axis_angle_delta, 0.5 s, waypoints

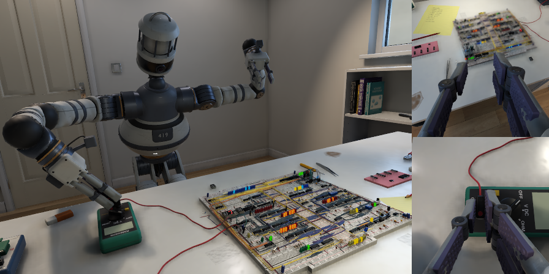R 546 -256 63, 0 61 -79, 100 1 1, 11. L 366 333 304, 78 -25 -57, -31 -95 0, 35. Camera 1175 -260 339, -89 38 -24, 40 91 -6

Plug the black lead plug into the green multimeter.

right position: 0.0 0.0 -0.4; rotation: -0.90 0.44 0.05 0.7; gripper: 0.0
left position: 0.1 0.0 0.0; rotation: 0.22 0.97 -0.07 0.1
